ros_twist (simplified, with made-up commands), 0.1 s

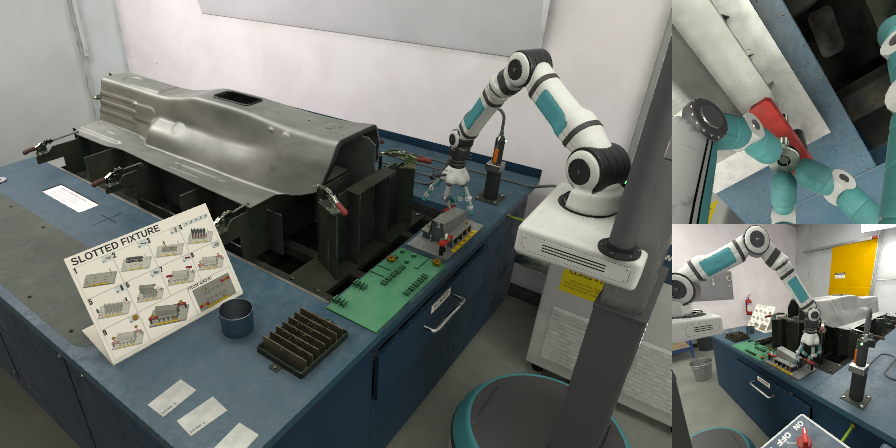R 567 -266 87, 3 6 -100, 6 -100 -6, 15, tips 0 -16 132, 93 -30 143, 9 13 132, -9 12 132, -93 -30 143. Base. Camera -166 1357 996, 54 -68 -50, -78 -62 0

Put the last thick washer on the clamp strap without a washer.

twist: {linear: {x: 0.001, y: 0.003, z: -0.030}, angular: {x: 0.00, y: 0.00, z: 0.00}}
gripper: {position: 0.001}
thumb: {thumb_x: 0.000, thumb_y: 0.000, thumb_z: 0.000}
index: {index_x: 0.000, index_y: 0.000, index_z: 0.000}
middle: {middle_x: 0.000, middle_y: 0.000, middle_z: 0.000}
ring: {ring_x: 0.000, ring_y: 0.000, ring_z: 0.000}
little: {little_x: 0.000, little_y: 0.000, little_z: 0.000}
cmd_vel: {linear: {x: 0.000, y: 0.000}, angular: {z: 0.00}}
